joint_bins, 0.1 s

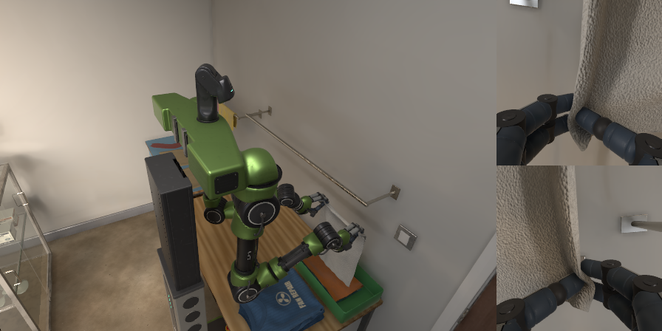R joints 10 -10 132 11 -81 -13, 573 -247 475, 99 10 -13, 14 0 99, 0, tips 0 -4 140, 12 9 144, -12 10 145. L joints -39 2 119 -21 -85 28, 574 -35 475, 98 -11 -14, -14 1 -99, 0, tips 0 5 140, 12 -9 145, -12 -11 145. Torso joints 842. Base. Camera -259 -795 1349, 41 74 -54, 88 -47 3

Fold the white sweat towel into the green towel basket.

128 128 128 128 128 128 1 128 128 128 128 128 128 128 128 128 128 128 128 128 128 128 0 128 128 128 128 128 128 128 128 128 128 128 128 128
